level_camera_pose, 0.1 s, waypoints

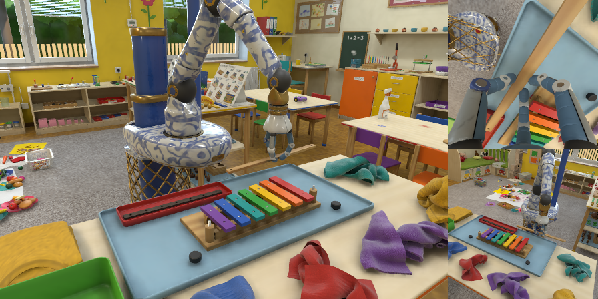R 179 377 977, 4 100 3, 51 1 -86, 23, tips 0 -23 146, 14 10 145, -15 10 146. Base. Camera 466, 0 34 94, 100 -1 0
R545594494504600503551501414023t500500500i500500500m500500500 B500500500

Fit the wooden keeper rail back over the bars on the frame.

R542585479504600503551501414008t500504498i498497499m501498499 B501501500
